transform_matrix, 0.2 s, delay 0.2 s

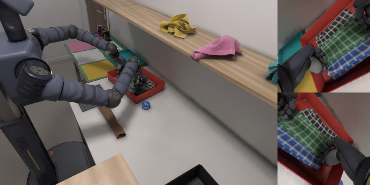R 620 -4 848, -25 -9 -97, 91 33 -26, 17, tips 15 31 124, 21 63 125, 4 63 125, -13 63 121, -27 65 110. L 579 186 848, -26 -3 -97, -96 -12 26, 17, tips 15 -31 124, 21 -63 125, 4 -63 125, -12 -63 121, -27 -65 109. Base. Camera 154 -889 1588, 37 69 -62, 89 -47 1
right matrix: -0.346 0.906 -0.245 0.620 0.938 0.334 -0.091 -0.004 -0.001 -0.262 -0.965 0.848; gripper: 0.017; thumb: 0.015 0.031 0.124; index: 0.021 0.063 0.125; middle: 0.004 0.063 0.125; ring: -0.013 0.063 0.121; little: -0.027 0.065 0.110
left matrix: 0.128 -0.958 -0.257 0.579 -0.992 -0.123 -0.035 0.186 0.002 0.260 -0.966 0.848; gripper: 0.017; thumb: 0.015 -0.031 0.124; index: 0.021 -0.063 0.125; middle: 0.004 -0.063 0.125; ring: -0.012 -0.063 0.121; little: -0.027 -0.065 0.109
base: 0.000 0.000 0.000

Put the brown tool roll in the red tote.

right matrix: -0.346 0.928 -0.137 0.615 0.938 0.342 -0.052 -0.005 -0.001 -0.147 -0.989 0.876; gripper: 0.030; thumb: 0.015 0.024 0.124; index: 0.021 0.070 0.125; middle: 0.004 0.070 0.125; ring: -0.013 0.070 0.121; little: -0.027 0.073 0.110
left matrix: 0.128 -0.981 -0.147 0.575 -0.992 -0.126 -0.023 0.185 0.004 0.149 -0.989 0.877; gripper: 0.030; thumb: 0.015 -0.024 0.124; index: 0.021 -0.070 0.125; middle: 0.004 -0.070 0.125; ring: -0.012 -0.071 0.121; little: -0.027 -0.073 0.109
